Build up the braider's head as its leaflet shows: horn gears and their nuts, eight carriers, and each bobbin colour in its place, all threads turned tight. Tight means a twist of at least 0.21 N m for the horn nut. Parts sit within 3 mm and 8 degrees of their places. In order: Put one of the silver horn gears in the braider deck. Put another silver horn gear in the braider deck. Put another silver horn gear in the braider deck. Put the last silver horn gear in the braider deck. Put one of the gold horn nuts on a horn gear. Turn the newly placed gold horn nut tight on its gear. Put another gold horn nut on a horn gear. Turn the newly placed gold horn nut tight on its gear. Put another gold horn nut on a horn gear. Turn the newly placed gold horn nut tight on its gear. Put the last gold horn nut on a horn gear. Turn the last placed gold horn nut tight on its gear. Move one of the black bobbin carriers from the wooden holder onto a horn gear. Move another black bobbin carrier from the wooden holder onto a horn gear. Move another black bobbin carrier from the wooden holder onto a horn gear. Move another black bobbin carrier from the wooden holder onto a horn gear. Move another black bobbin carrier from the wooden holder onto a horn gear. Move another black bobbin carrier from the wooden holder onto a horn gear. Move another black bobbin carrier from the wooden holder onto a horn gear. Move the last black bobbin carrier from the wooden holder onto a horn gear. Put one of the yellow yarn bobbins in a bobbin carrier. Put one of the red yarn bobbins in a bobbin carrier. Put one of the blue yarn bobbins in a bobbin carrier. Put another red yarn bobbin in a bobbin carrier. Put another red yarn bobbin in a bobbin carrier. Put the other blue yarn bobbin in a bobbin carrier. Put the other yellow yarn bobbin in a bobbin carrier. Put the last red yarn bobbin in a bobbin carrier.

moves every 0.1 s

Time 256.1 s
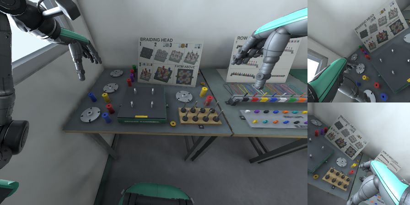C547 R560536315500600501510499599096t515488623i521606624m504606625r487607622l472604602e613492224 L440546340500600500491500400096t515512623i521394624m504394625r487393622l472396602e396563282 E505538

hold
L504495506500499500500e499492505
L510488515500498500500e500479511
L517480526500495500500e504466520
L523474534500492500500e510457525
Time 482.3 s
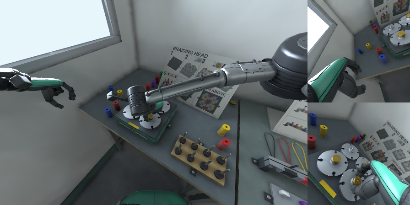C545 R494594326500600500532500595033t518524624i523570625m506573625r490542558l478541554e568522298 L403577333500600500471500404038t515480624i524427625m506427626r490460566l479461560e370529230 E501536

R501499499499448500500t497498501r500497504l501497504e544494486
R501499499500448500500r500498503l501499503
R501499499500451501500r500499503e539495483
R501500499500468501500r500500502
R500499501501486501500r500500502l500500501
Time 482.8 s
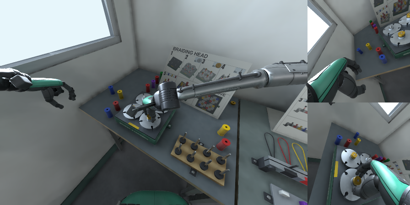C545 R494594326501600500455500589034t515522625i524571625m506571625r490539564l479539558e586520291 L403577333500600500471500404038t515480624i524427625m506427626r490460566l479461560e369529230 E501536

Rr500500502l500500501
Rr500501501
Rr500501501
hold
hold
R501500499
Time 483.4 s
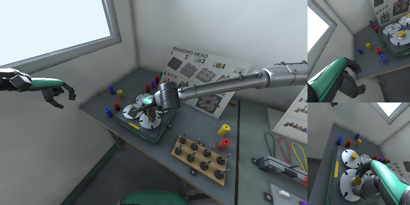C545 R494594326500600501454499589034t515522625i524571625m506571625r490540566l479539559e587520290 L403577333500600500471500404038t515480624i524427625m506427626r490460566l479461560e370529230 E501536

hold
hold
R500499499
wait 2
Rt500507499i500495500m500495500
Rt500512499i500490500m500490500
Rt500504499i500499500m500499500
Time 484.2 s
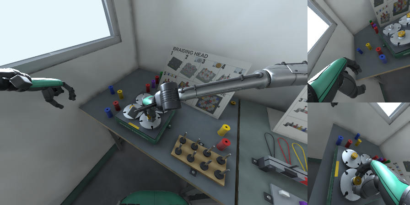C545 R494594326500600501454499589025t515527624i524567625m506567625r490540566l479539559e587520290 L403577333500600500471500404038t515480624i524427625m506427626r490460566l479461560e370529230 E501536

Rt501511498i499496499m500496499r500500498l500500499
Rt502521493i498492497m500492496r500500497l501500497
Rt503528489i498487496m500488495
R500500501499512500500t502519494i499492498m500492497r500500497
R498500501499533500500t501520494i499491498m499491497r500500497l501500497
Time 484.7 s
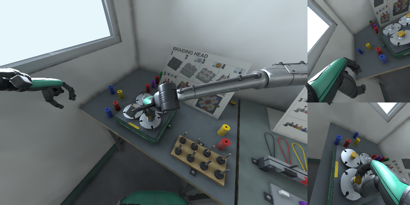C545 R494594326500600500463500593019t515531624i524564625m507566624r490540562l479539556e586521291 L403577333500600500471500404038t515480624i524427625m506427626r490460566l479461560e369529231 E501536

R498499501500538499500t502522492i499490497m499489496
R499499501501524499500t504520493i499492497m499490496r500500497e479498508
Rt508523492m499487495r500501497l500500498
Rt510526490i498493497m499486494
Rt510527489i498492497m500485494l500501498
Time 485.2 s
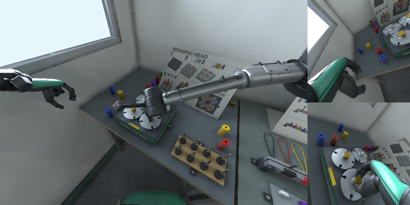C545 R493595326500600500492500600018t511532623i524563624m505566625r491540558l479539553e578521295 L403577334500600500471500404038t515480624i524427625m506427626r490460566l479461560e370529231 E501536

R500499501500502500500i497490497r499501498
R500499501500515500500l500501499
R500499501500527500500t510526490r499501499l500501499
R500499501500523499500
R500499501500511499500
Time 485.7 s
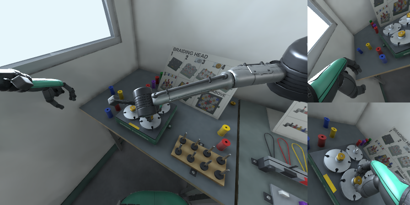C545 R494595326500600500518500598018t510532623i524562624m506566625r490541557l479541551e572523297 L403578334500600500471500404038t515480624i524427625m506427626r490460566l479461560e370529231 E501536

Rt512527490r500502499l500501499
hold
Rt513527489
Rt507514496i499495498m499492497r500499500
Rt500500499i500499500m500499500l500499501
Rt500499500i500501500m500501500
Rt500499500i500502500m500502500
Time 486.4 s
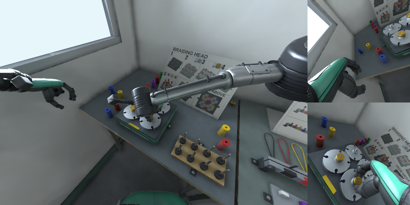C545 R493595326500600500519500598022t509529623i525563625m506567625r490542556l478541551e571523297 L403578334500600500471500404038t515480624i524427625m506427626r490460566l479461560e370529231 E501536

Rt501499500i499503500m500502500
Rt501499500i500503500m500503500
Rt503493500i499507500m500505500r500498502l501499502
Rt504493501m500503500r500499506l501499505
Rt504495501i499504501m500501500r500499505l501499505
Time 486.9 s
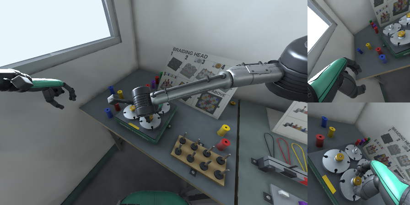C545 R493595326500600500519500598033t512523624i524570625m506572625r490540558l478540553e571523297 L403577334500600500471500404038t515480624i524427625m506427626r490460566l479461560e370529231 E501536

hold
R500494500r500500502l500500502
R501482500t501501500r500500502l500500502e504488497
R509474497r500500502
R523473493500499500500r500500502l500500502
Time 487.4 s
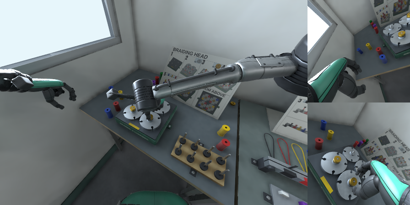C545 R496588325500600500519500598034t515522624i524571626m506571625r490540564l478539558e573519296 L403578334500600500471500404038t515480624i524427625m506427626r490460566l479461560e370529231 E501536

R538480490500498500500r500500502
R549486490500497500500r500500502l501500501
R555494493500497500500e557497469
R556498498499496500500
R555500503499496500500
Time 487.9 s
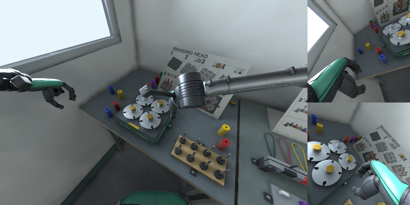C545 R518583322500600500514500599034t515522624i524571626m506571625r490540566l479539559e598517282 L403577333500600500471500404038t515480624i524427625m506427626r490460566l479461560e369529230 E501536

R556500506500496500500
R557501506500496500500
R558501505500496500500e539514447
R558500502500497500500
R557500499500497500500
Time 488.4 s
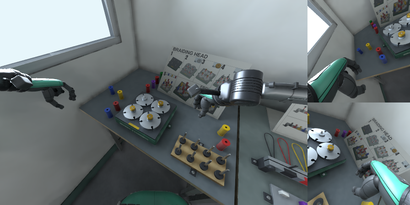C545 R550583324500600500507500600034t515522624i524571626m506571625r490540566l479539559e620525257 L403577334500600500471500404038t515480624i524427625m506427626r490460566l479461560e370529230 E501536

R557501494500497500500
R556501491500497499500
R556500487500497499500
R555500483500496500500
R554500478500496500500e497528437
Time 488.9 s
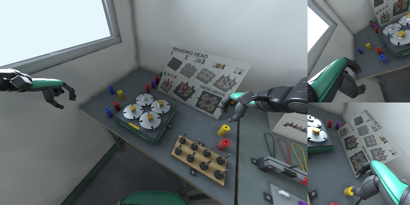C545 R578583318500600500501500600034t515522624i524571626m506571625r490540566l479539559e627537226 L403577334500600500471500404038t515480624i524427625m506427626r490460566l479461560e370529230 E501536

R552500474500496500500e491527441
R549501472500496500500e486527445
R548501469500496499500
R546501473500496499500
R544501482500496500500
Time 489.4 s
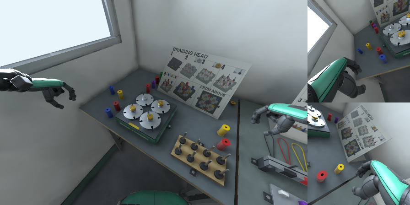C545 R602584304500600501495499600034t515522624i524571626m506571625r490540566l479539559e619548198 L403577334500600500471500404038t515480624i524427625m506427626r490460566l479461560e370529231 E501536

R538501501500495500500e498503498
R530501524499495500500e510497522
R521501543499495499500
R514501553500497499500
R510503556500498499500
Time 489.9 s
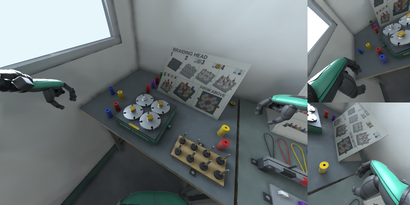C545 R614585317500600500487500599034t515522624i524571626m506571625r490540566l479539559e624545209 L403578334500600500471500404038t515480624i524427625m506427626r490460566l479461560e369529231 E501536

R509503557500498500500
R509504558501498500500
R508507558
R508511557501499499500
R508515556501498499500
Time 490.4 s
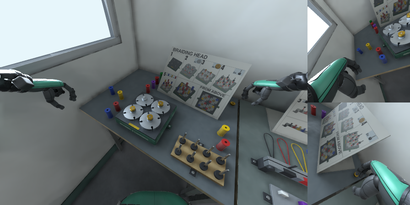C545 R619588345500600499484501599034t515522624i524571626m506571625r490540566l479539559e626533238 L403578334500600500471500404038t515480624i524427625m506427626r490460566l479461560e370529231 E501536

R507521553
R506529548501499500500
R505533536501499499500
R503532521501499499500
R501523509501499499500
